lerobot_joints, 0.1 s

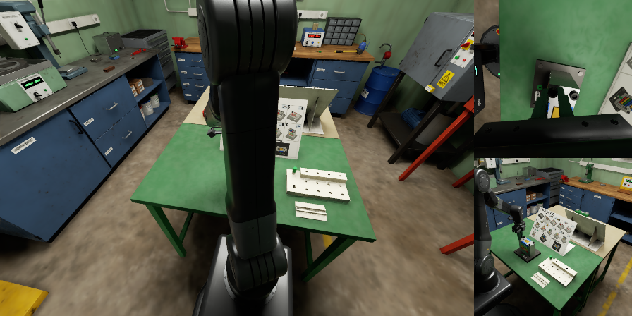R joints -28 23 105 -2 53 -78, 426 112 1009, 0 -3 -100, 96 29 0, 16. Torso joints 493. Base. Camera -89 15 1538, 70 13 -70, 18 -98 0
{"j1.pos": -27.7, "j2.pos": 22.8, "j3.pos": 104.6, "j4.pos": -1.7, "j5.pos": 53.1, "j6.pos": -78.2, "grip.pos": 14, "t1.pos": 493.5, "forward.pos": 0.0, "left.pos": 0.0, "turn_left.pos": 0.0}

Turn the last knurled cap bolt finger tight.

{"j1.pos": -27.5, "j2.pos": 23.1, "j3.pos": 104.1, "j4.pos": -1.2, "j5.pos": 53.9, "j6.pos": -49.2, "grip.pos": 11, "t1.pos": 493.4, "forward.pos": 0.0, "left.pos": 0.0, "turn_left.pos": 0.0}
